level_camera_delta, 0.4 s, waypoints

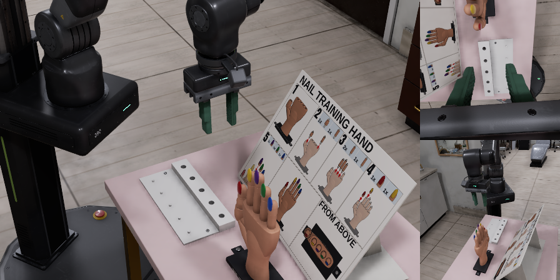R 19 697 994, 4 100 2, -88 5 -46, 40. Camera 1018, 0 60 80, 100 0 0

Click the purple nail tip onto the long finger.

R490500512500500501500
